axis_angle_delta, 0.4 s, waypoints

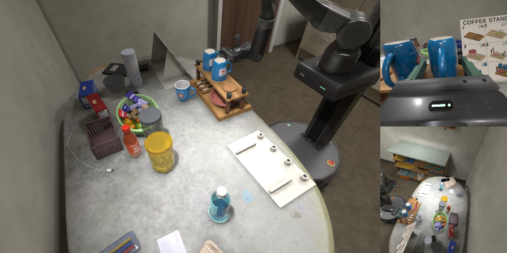R 538 -349 168, 100 0 0, 0 -100 0, 88. Base. Camera 1053 553 748, -25 -64 -73, -91 41 -5

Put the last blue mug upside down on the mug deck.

position: -5.8 0.3 3.7; rotation: -0.49 0.87 -0.07 6.1
base: 0.0 0.0 0.0
